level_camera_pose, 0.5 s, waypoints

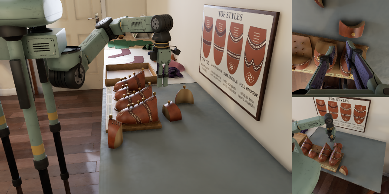R 60 356 1019, -1 100 1, 33 1 -95, 26. Base. Camera 1312, -1 39 92, 100 1 0
R515589505499600501533501405026 B500500500

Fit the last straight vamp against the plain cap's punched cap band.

R524599497500600501529501404026
